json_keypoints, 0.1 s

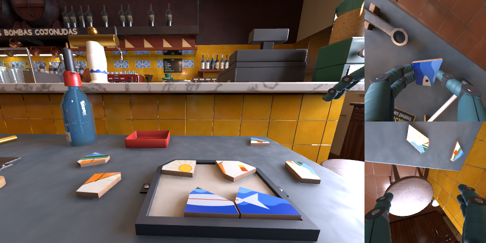R 441 -383 159, 41 -15 -90, 90 24 37, 126, tips 0 -75 146, 12 74 147, -12 74 147. L 374 718 35, -1 2 -100, -50 87 2, 42, tips 0 31 145, 12 -30 146, -12 -27 146. Base. Camera 192 2 184, 98 2 -21, 2 -100 0
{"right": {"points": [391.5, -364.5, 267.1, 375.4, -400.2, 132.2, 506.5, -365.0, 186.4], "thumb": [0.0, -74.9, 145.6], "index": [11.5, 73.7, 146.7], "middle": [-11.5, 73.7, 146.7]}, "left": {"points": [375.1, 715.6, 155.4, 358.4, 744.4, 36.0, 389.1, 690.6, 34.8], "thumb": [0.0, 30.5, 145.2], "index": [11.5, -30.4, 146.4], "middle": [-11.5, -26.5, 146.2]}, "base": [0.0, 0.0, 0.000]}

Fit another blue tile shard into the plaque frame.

{"right": {"points": [391.3, -364.8, 267.0, 375.3, -400.4, 132.1, 506.3, -365.3, 186.3], "middle": [-11.5, 73.6, 146.8]}, "left": {"points": [369.1, 704.1, 192.7, 364.2, 737.7, 75.3, 384.5, 695.2, 71.7], "thumb": [0.0, 21.4, 143.4], "index": [11.5, -22.6, 144.4], "middle": [-11.5, -18.9, 144.4]}}
